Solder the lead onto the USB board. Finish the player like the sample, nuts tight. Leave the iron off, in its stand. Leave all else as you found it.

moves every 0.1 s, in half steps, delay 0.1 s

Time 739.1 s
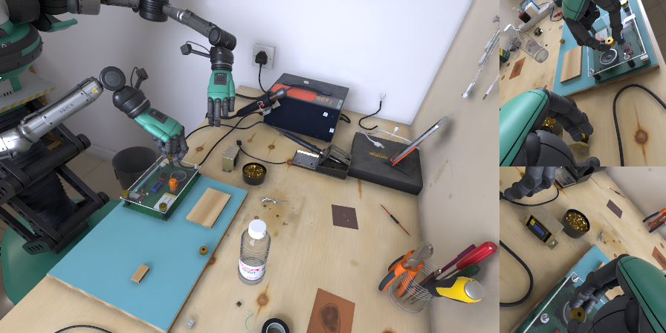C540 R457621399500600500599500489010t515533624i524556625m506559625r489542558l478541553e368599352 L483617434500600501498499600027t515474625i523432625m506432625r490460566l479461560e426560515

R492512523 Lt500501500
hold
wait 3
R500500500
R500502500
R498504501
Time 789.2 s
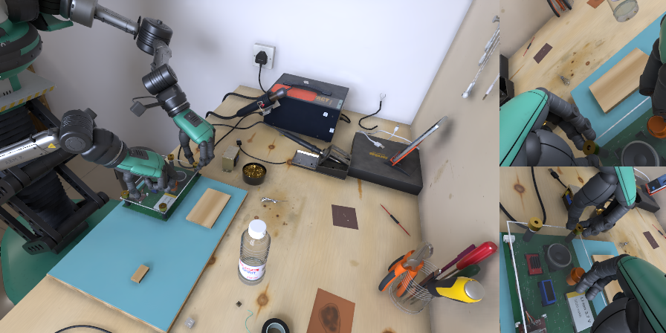C540 R452627370501600501589499546050t515514624i524579626m507580625r490540566l479539559e353597332 L474626394500600499410500544010t515469625i524442626m507444625r490460566l479461559e431578489

Rt500500501 L500502500500506500500r500500497l501500497
L500502500500538500500i498509497m500506497r500500497l501499497
L500502500502574499500t502487496r500500497
Ri500500499m499499500 L502500499502594499500t502487496i497509497r500500497l500500498
Rt500499500 L502500499500600500500t501485495i497510496m499507497r500500497l500500498
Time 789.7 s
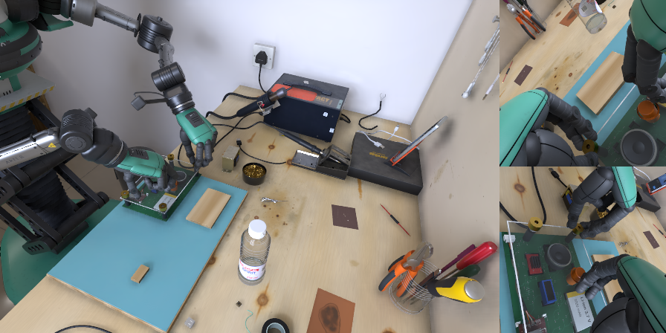C540 R452627370500600500589500546050t515515625i524580625m507580625r490540566l479539559e353597332 L474627394500600501436499577008t516467624i525443626m506445625r490460561l479460555e431576493

L502500499498598501500t500484495i497512496l500500498
L502500499498596499500t500483494i497513495m499508496r500499497l500499498
L502500501498598499500l500499498
Ri500500501 L502500501500600500500
L502500499500600500500r499499499l500499499
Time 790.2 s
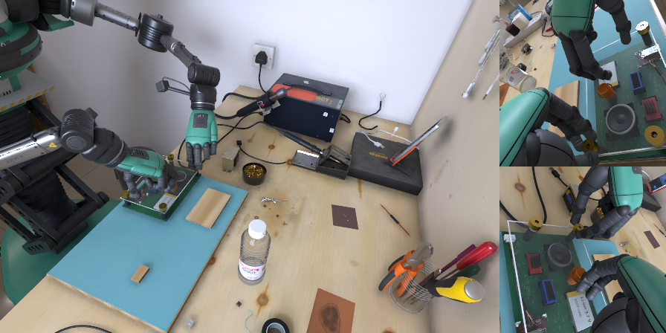C540 R452627370500600500589500546050t515515624i524580625m506580625r490540566l479539559e354597332 L474627394500600501515499599007t516466624i524442627m505445625r491459557l479459552e433575485

Rm500499500 L502500499500596500500
L502500499498566501500
L502498499500530500500t499485495r500498499
hold
hold
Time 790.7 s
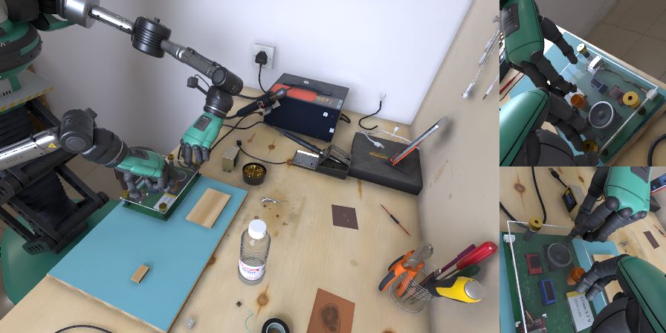C540 R452627370501600500589499546050t515515624i524579625m506579625r490540566l479539559e353597332 L474626394500600500558500581007t516466624i524442626m505445625r490458556l478459551e434573471

Lt499487496i498511496m500506497
Lt500495499i499504499m500502499
Rt500498500 Lt500501500i500499500m500499500r500501500
L502500501t500501500m500499500
Lt500502500i500499500m500499500
